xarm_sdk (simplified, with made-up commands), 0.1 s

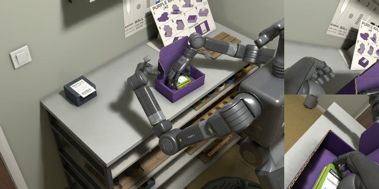R 489 -12 938, 1 0 -100, 8 100 0, 95, tips 15 -6 125, 21 97 126, 4 109 124, -12 101 121, -28 101 104. L 561 109 1038, -9 -86 -50, -100 8 6, 46, tips 14 -18 124, 21 -79 125, 4 -79 125, -12 -79 122, -28 -81 109. Base. Camera -442 1069 2177, 55 -48 -68, -68 -73 -3
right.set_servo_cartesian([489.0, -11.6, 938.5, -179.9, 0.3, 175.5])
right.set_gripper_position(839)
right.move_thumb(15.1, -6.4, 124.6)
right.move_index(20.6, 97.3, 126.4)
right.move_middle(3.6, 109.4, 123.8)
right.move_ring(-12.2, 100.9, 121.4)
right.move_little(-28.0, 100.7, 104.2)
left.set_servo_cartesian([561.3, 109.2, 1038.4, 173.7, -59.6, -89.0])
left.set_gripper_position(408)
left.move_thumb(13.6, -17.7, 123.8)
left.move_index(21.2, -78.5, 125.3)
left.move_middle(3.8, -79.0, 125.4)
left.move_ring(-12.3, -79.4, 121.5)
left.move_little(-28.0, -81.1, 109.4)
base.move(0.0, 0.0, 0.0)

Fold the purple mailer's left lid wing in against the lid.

right.set_servo_cartesian([488.3, -13.0, 932.4, -179.8, 0.0, 175.4])
right.set_gripper_position(702)
right.move_thumb(15.1, 8.8, 126.9)
right.move_index(20.6, 94.0, 127.1)
right.move_middle(3.9, 98.4, 125.6)
right.move_little(-28.0, 100.9, 104.7)
left.set_servo_cartesian([557.4, 85.0, 1042.2, 173.6, -59.7, -89.0])
left.set_gripper_position(449)
left.move_thumb(16.0, -12.1, 124.8)
left.move_index(21.2, -77.6, 125.3)
left.move_middle(3.8, -77.7, 125.4)
left.move_ring(-12.4, -78.4, 121.6)
left.move_little(-26.9, -80.4, 109.4)
base.move(0.2, -0.1, 0.0)
